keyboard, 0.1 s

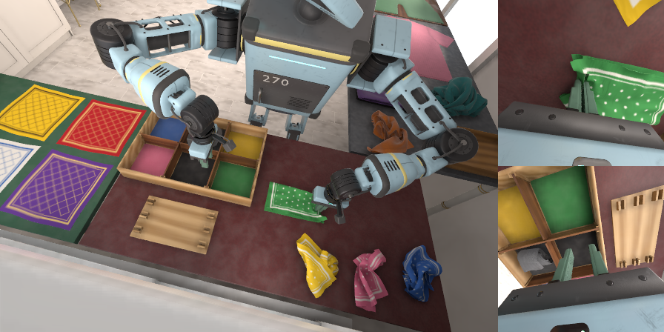R -83 624 388, 1 100 0, -23 0 -97, 30. L 332 779 292, -2 100 -1, -98 -2 21, 2. Base. Camera 793, 7 86 51, 100 -9 0

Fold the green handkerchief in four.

L> a1 r5
